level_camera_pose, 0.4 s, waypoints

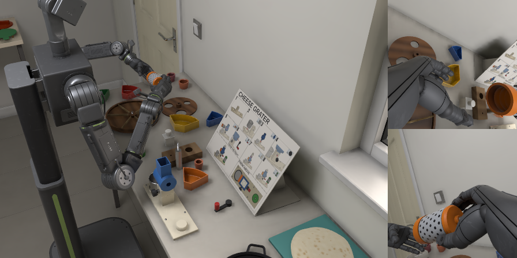R -171 864 1539, -28 27 92, 77 -51 39, 45, tips 12 9 104, 18 67 105, 3 67 105, -10 62 102, -23 63 92. L -229 912 1674, 33 27 -91, -73 -54 -42, 74, tips 13 4 105, 18 -83 105, 3 -82 105, -10 -83 103, -24 -83 88. Base. Camera 1151, -1 59 81, 100 2 0
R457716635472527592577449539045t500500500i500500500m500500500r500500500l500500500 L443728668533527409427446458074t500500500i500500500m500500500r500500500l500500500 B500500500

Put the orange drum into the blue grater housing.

R456716636472527592577450539032t501524496i499487498m501491498r500498499 L444721662541491409447417484074
